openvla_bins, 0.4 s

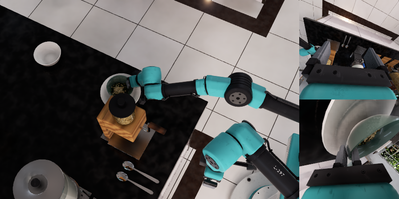R -91 -76 1792, -53 15 83, -82 16 -55, 15. L 201 221 1163, 4 41 91, -32 87 -38, 94. Camera 1648, -4 -41 -91

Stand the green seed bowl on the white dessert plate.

128 128 128 128 128 128 120 128 128 128 128 128 128 255
